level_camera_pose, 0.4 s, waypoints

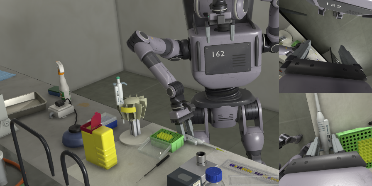R 116 890 1588, 16 96 -23, -72 -5 -69, 41. L 307 537 1806, 0 100 0, 100 0 -2, 94. Camera 912, -4 39 92, 99 10 0
R529722647516596477428495431041 L577634701500600500600500498094

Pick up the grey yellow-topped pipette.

R529723647516596476428495431001
